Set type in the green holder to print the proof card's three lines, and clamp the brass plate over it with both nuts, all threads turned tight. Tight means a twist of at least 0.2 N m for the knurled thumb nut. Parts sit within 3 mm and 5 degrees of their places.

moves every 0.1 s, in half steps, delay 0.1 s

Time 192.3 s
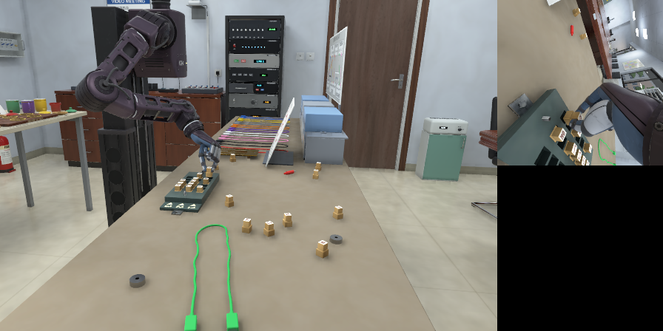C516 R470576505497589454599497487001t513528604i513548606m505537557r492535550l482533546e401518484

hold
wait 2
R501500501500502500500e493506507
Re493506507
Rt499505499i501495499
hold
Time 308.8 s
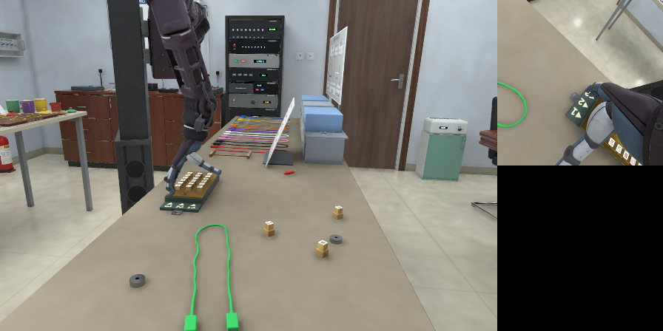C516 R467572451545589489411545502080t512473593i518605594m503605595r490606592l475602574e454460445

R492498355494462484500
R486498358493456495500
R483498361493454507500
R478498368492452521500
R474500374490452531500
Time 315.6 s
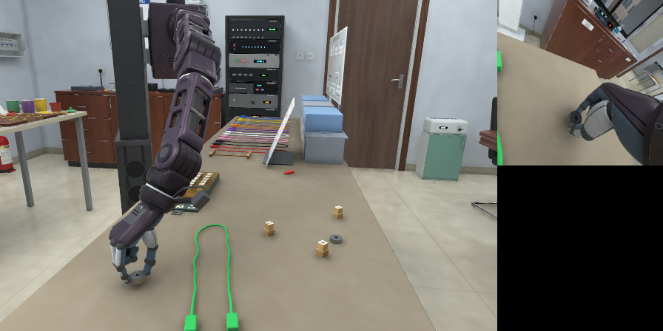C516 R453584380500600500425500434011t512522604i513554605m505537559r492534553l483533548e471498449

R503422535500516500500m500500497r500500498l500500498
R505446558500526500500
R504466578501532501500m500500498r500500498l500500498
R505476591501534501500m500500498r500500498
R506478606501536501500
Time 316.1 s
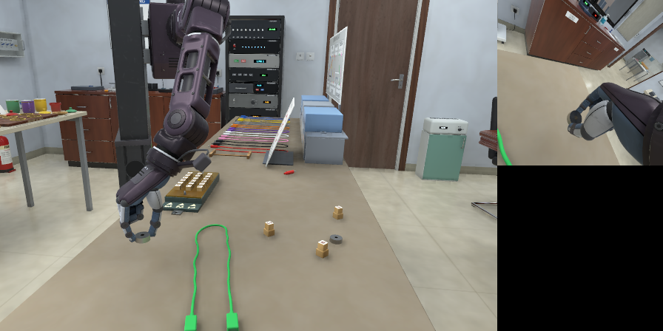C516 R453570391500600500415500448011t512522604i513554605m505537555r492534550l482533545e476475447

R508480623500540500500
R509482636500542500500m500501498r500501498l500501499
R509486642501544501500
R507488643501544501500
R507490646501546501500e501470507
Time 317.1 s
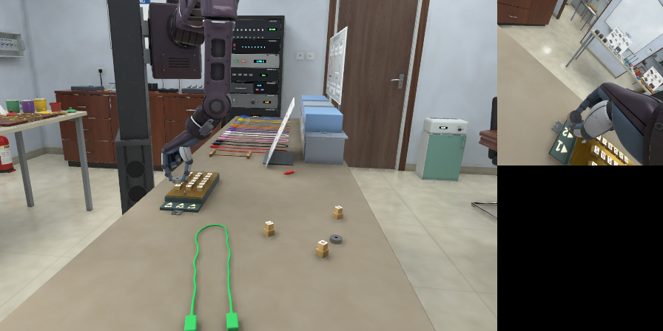C516 R457565453500600499401500515011t512522604i513554605m505538552r491535547l482535543e482455451

R502520591503538500500
R502524555503528500500
R502524528503516500500
R500516511500506500500
hold
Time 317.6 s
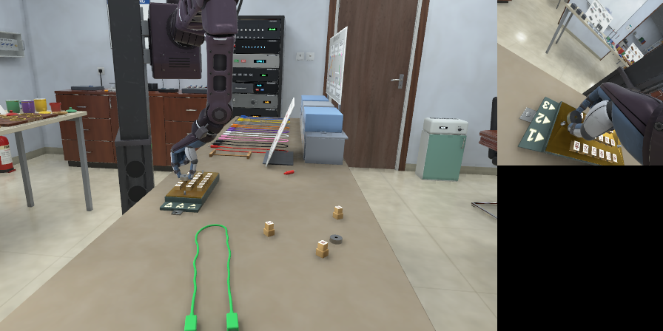C516 R458570468500600500407500537011t512522604i513554605m505538552r491535547l482535543e482461449

R500500503
hold
hold
hold
hold
R499500501
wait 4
R501500501
hold
hold
R500500503
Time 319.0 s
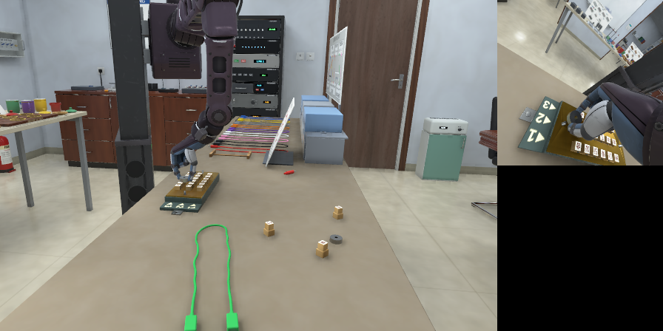C516 R458571468500600500407500538011t512522604i513554605m505538552r491535547l482535543e482462449

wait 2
R500502503
R500506503
R500510503
R500512503
R500512503
R498512504499500499500
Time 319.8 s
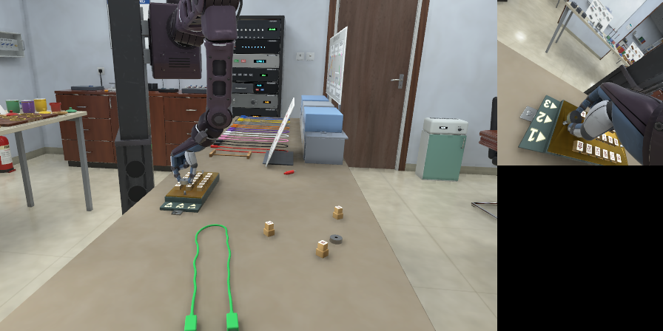C516 R458572468500600500407500537011t512522604i513554605m505538552r491535547l482535543e481464449

R498512504
R500512503
R501512501
R500512503
R500512503
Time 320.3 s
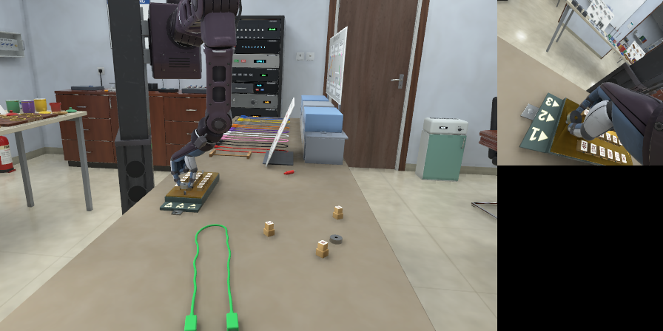C516 R457576468500600499407501538011t512522604i513554605m505538552r491535547l482535543e481467448

R500512503
R501512501
R500510503
R500508503
R500506503
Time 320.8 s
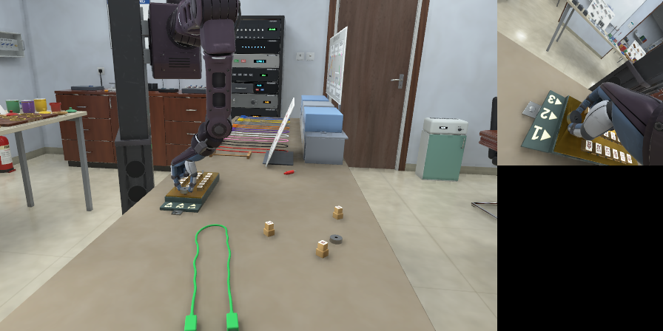C516 R457579469500600499407501538011t512522604i513554605m505538552r491535547l482535543e481470448

hold
R500500503
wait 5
R501500501i501492498r500501500
R506500500t501504499i501496499
R511500498t500499500i500501500r500499500
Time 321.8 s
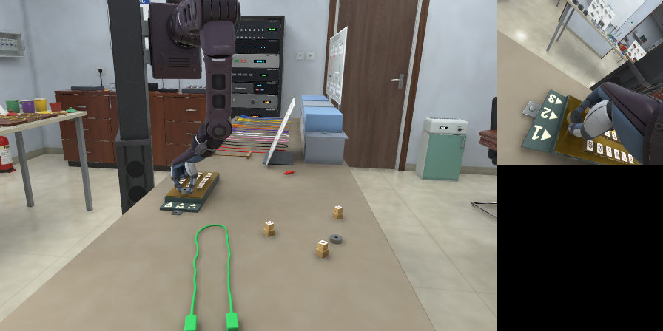C516 R457579469500600499407501538011t513522604i513554605m505538552r491536547l482535543e481471448

R519502494501500501500t500497500i500502500r500499500
R526502493t500494500i500503499
R530502503t500493500i500504499m500499503r500500501l500499502
R531502510t500495500i501501499m500499506r500499505l500499503
R529502514i501496499m500498506r500499504l501498504
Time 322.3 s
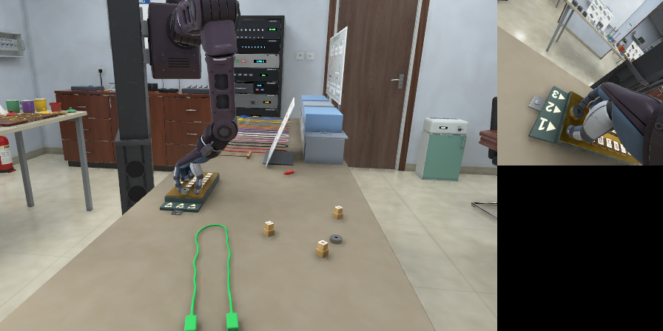C516 R461579468499600500407499538023t513517604i512569605m505537554r492535547l482534544e480471448

R528500510i501492499m500499506l501499504
R524500500i501490499m500500504r500501503l500500503
R517500489i501489499m500501503r500501503l500500502
R506500480i502489500m500501502
R497500476i502490500r500500502l500500501
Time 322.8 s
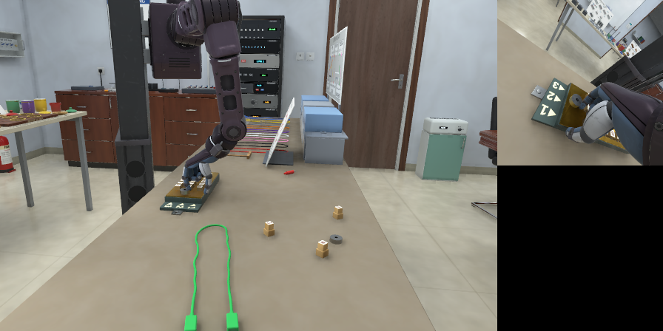C516 R466579468500600500407499538023t512515604i511565604m505536561r492535553l482533548e481472448

R486500473i502493500l500500501
R475502476
R471500486i501503501r500499501
R470500495i501507502
R476500506i500510502
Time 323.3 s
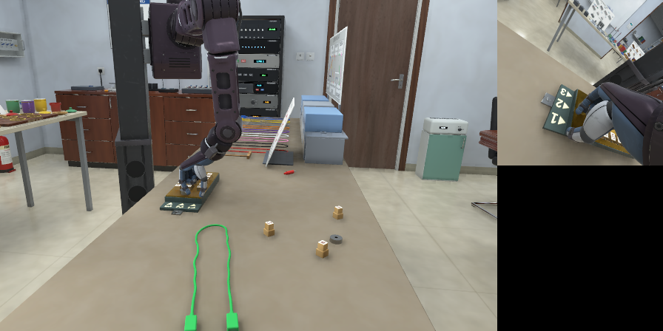C516 R463579463500600500407500538017t512515604i514552604m505537562r492534555l482533550e481471448

R482500513i499512502
R495500524i499514502
R503500530i499514501
R514500536i498514501
R523500536i496511500
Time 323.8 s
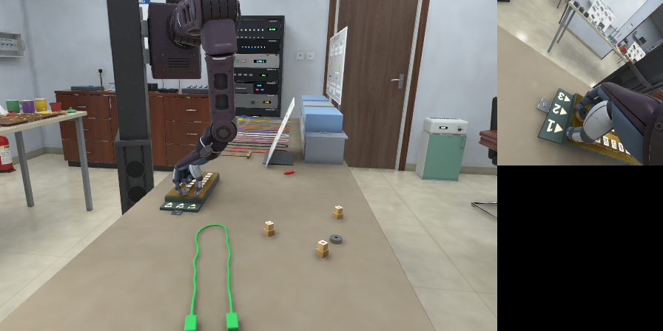C516 R461580465499600500407500537023t512515604i517565606m505537562r492534555l482533550e481471448

R527500524
R526500511i497496500
R520502498i498493500
R513500491i499491500
R505500482i500489500
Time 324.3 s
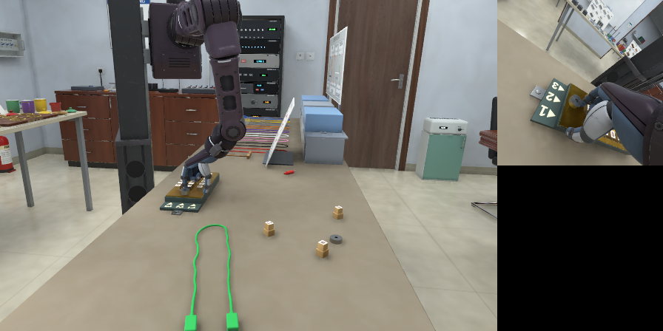C516 R466580469500600500407500538027t512515604i510572605m505537562r492534555l482533550e481472448

R495500477t500501500i501490500
R487500471i502488499
R476500468i502488499
R467500465i503488499
R460500466i503488499
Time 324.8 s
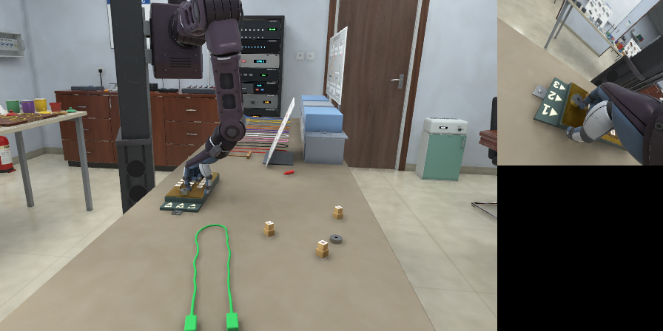C516 R466580468501600502408500540023t512515604i511567605m505537562r492534555l482533550e481472448

R459502470i503489499
R461502473
R470502479i503494499
R497502497
R519500521i502489498
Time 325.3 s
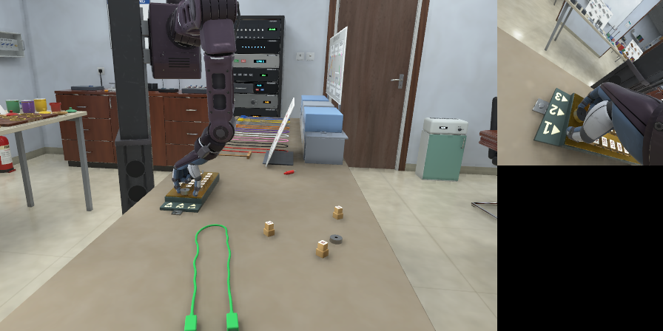C516 R459580465500600501408499539021t513516604i513563605m505537562r492534555l482533550e480471448

R529498528
R533500524i500490498
R533500513i499485498
R527500497i500483498
R519502485i501484498
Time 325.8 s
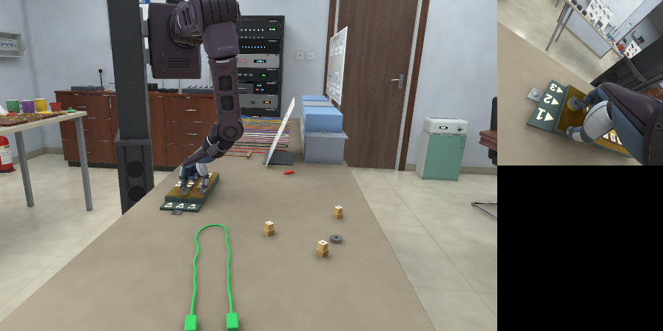C516 R465580470500600500407499538021t513516604i513563605m505537562r492534555l482533550e481473448

R505500479
R492500480i500505501
R485498481i499510502
R479500484i499510502
R475500488i499512502
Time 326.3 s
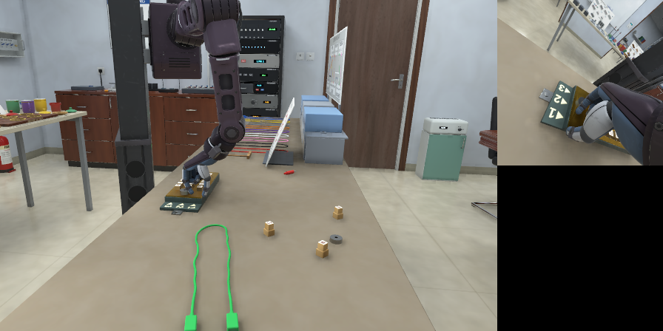C516 R465580465500600500407500538016t513516604i513554604m505537562r492534555l482533550e481472448

R470500495i499513501
R477500502i499515501
Ri498516501
Ri498514501
hold
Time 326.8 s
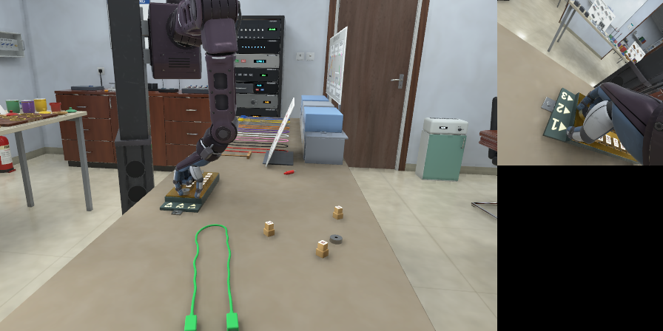C516 R461580463500600500407500537022t513516604i513565605m505537562r492534555l482533550e481471448

hold
Ri499500500
Ri500496500
Ri500493500
Ri500492499
R500500503i500491499
R497498508i501491499
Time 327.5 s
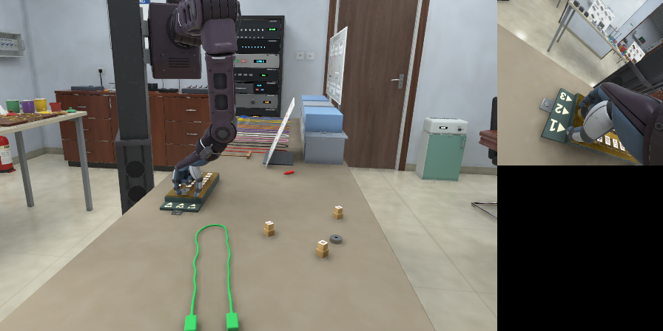C516 R461580463500600500407500538024t512516604i512569605m505537562r492534555l482533550e481471448

R498498515i501491499
R503498521i501491499
R512500527
R521498529i499493499
R529500528
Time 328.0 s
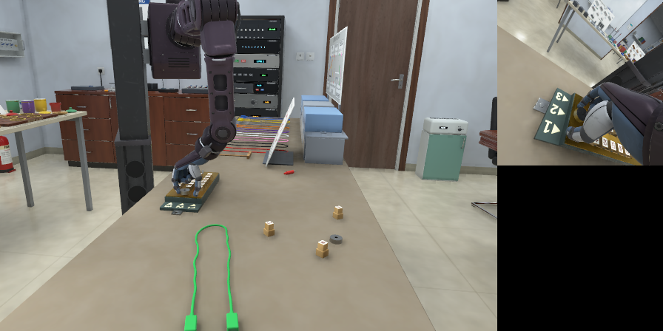C516 R460580466499600500407499537023t512516604i514566605m505537562r492534555l482533550e481471448

R533500518i499489499
R531500507i500486499
R524500494i501486499
R513500485i502489499
R502500479
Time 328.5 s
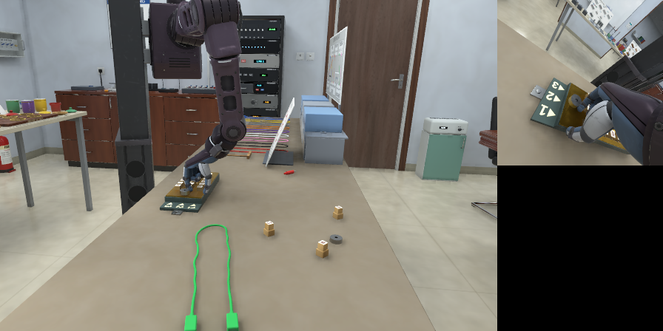C516 R466580468500600500407499538019t512516604i512558605m505537562r492534555l482533550e481472448

R494500481i500504501
R485500481i500508501
R479500484i499510501
R474500489i499512501
R470500497i499514501
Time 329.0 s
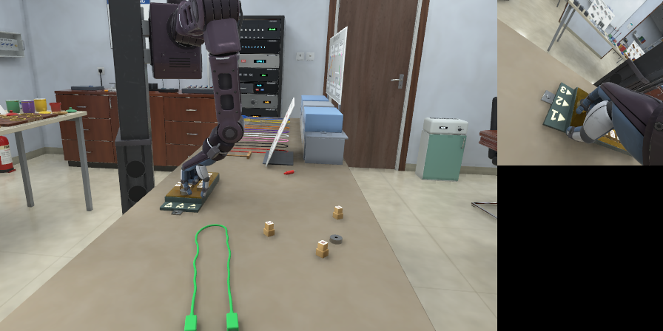C516 R464580463500600500407500538017t512516604i513554604m505537562r492534555l482533550e481471448

R474500510i499515501
R482500519i499516501
R496500528i498514501
R509500530
R517500528i499500500
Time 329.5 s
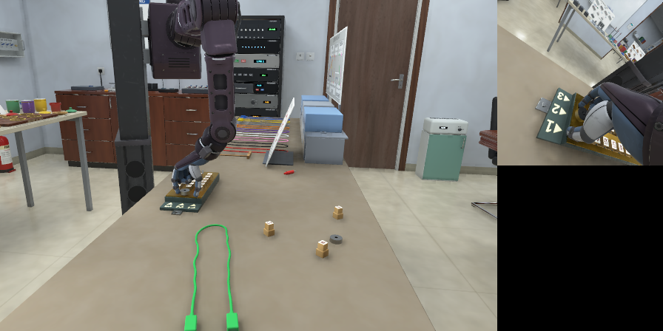C516 R460580466500600500407500537025t513516604i512571605m505537562r492534555l482533550e481471448

R522500521i500493500
R524500514i501490500
R522500507i501489500
R520500498i501487499
R513500488i501487499
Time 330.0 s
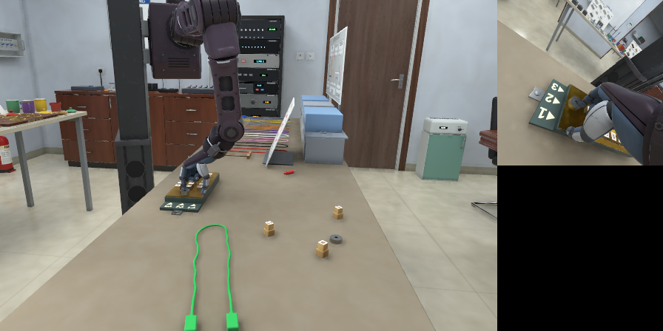C516 R465580469500600500407499538025t512516604i512570606m505537562r492534555l482533550e481473448

R505500479i502488499
R495498474
R483500472
R477500478
R472500488i501504501
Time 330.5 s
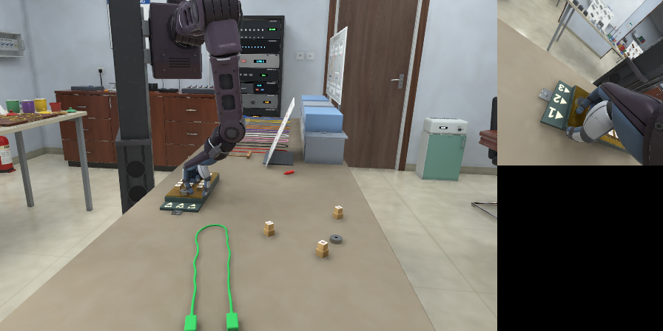C516 R465580465500600500407500538016t512516604i513553604m505537562r492534555l482533550e481472448

R472500496i500508502
R476500506i500510502
R485500516i499513502
R495500527i498515502
R504500531i498516502
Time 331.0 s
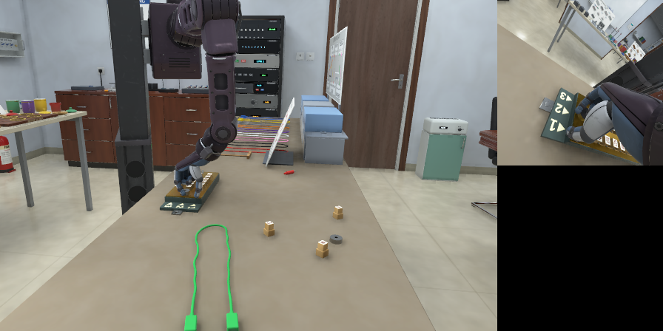C516 R461580463500600500407500537017t513516604i515554604m505537562r492534555l482533550e481471448

R514500536i498517501
R523500539i496519501
R525500539i494520501
R525500536i491518500
R523502531i489515499
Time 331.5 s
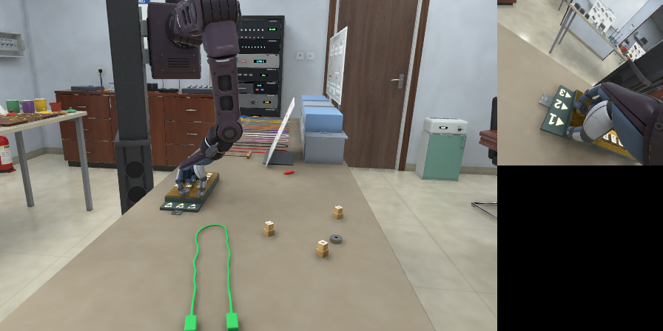C516 R464580464499600498407500535021t513516604i521563606m505537562r492534555l482533550e481471448

R516502523i486511499
R508502514i483507499
R498500507i482502499
R489502502i481499498
R483502502i483497498
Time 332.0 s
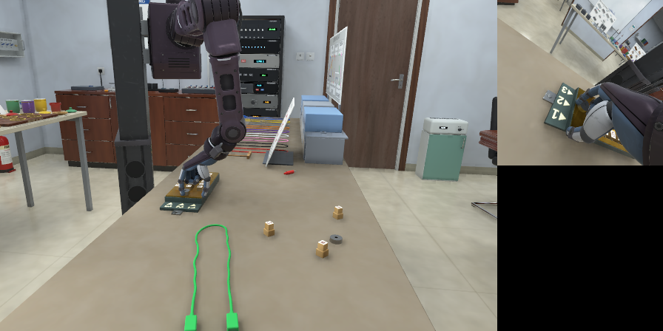C516 R465580463499600499406500535026t512516604i519572607m505537562r492534555l482533550e481471448

R481502506i486496498
R483500511i489497498
Ri491498498
Ri492498498
R501500507
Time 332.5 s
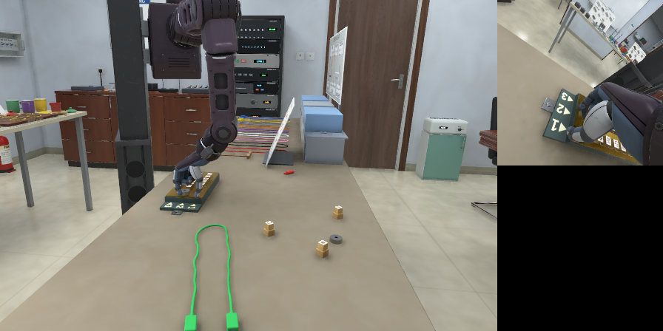C516 R461580463499600500407500536023t512516604i511566606m505537562r492534555l482533550e481471448

Ri493498498
Ri493498498
R500500511i493497498
R497500517i494497499
R499500523
R507498529i494498499
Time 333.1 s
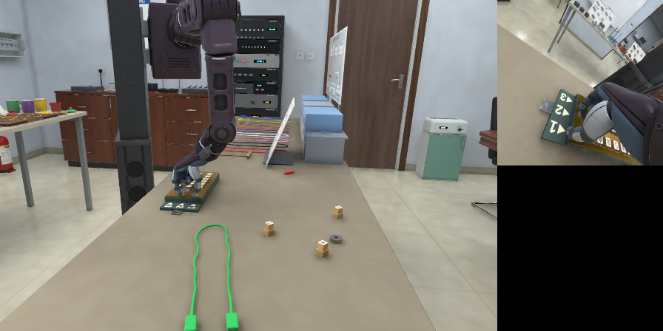C516 R460580463499600500407500537021t512516604i511564605m505537562r492534555l482533550e481471448

R516498532i495497499
R524500529
R527500521i496491499
R529500511i497490499
R524500500i497489499
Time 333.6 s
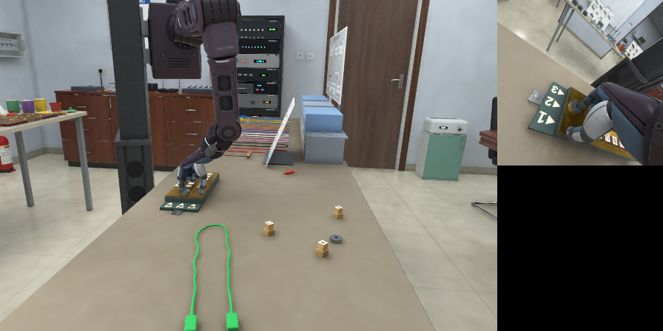C516 R463580469499600500407499537024t512516604i511569605m505537562r492534555l482533550e481472448

R519500491i498489498
R509500483i498490498
R498500477i498491498
R488500475i498495499
R480500478
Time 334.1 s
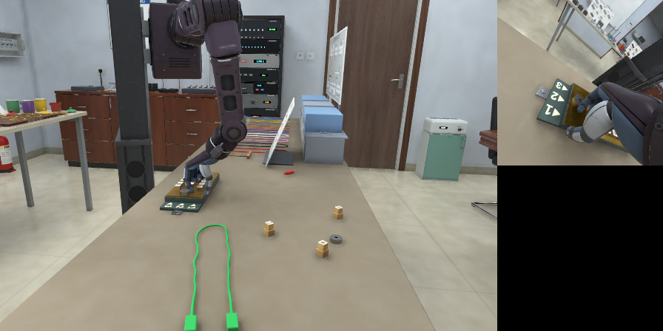C516 R466580466500600500407500538018t512516604i512557604m505537562r492534555l482533550e481472448

R474500483i497502501
R471500492i496505501
R474500502i496509502
R480500511i496512502
R489500521i495515502
